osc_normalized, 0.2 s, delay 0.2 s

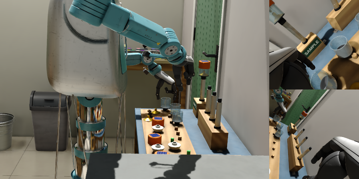R 346 -289 1063, 16 20 -97, 59 77 25, 21, tips 15 22 124, 15 72 126, 6 43 74. L 354 334 837, 0 0 -100, -100 10 0, 43, tips 15 -7 125, 15 -87 126, 6 -44 74. Base. Camera 134 -1652 1404, 3 97 -26, 100 -2 3

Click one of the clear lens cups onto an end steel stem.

[0.000, 0.000, 0.000, 0.000, 0.000, 0.000, 0.57, 0.000, 0.000, 0.000, 0.000, 0.000, 0.000, 0.000, 0.000, 0.000, 0.001, 0.000, -0.030, 0.000, 0.000, 0.000, 0.26, 0.000, -0.009, 0.000, 0.000, 0.017, 0.000, 0.000, 0.000, 0.000, 0.000, 0.000, 0.000]
